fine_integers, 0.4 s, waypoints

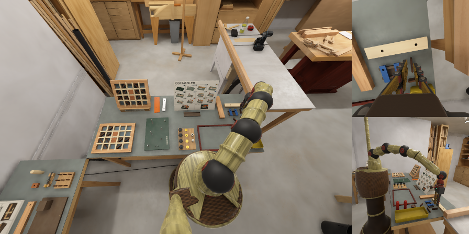R 554 -628 924, 0 0 -100, -33 -94 0, 17. Base. Camera 45 168 1892, 48 -10 -87, -22 -98 0
55366,-62775,92420,30959,-5255,72,1724,0,0,0

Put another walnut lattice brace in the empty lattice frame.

53943,-62725,89283,31124,-4331,65,1723,1,24,3
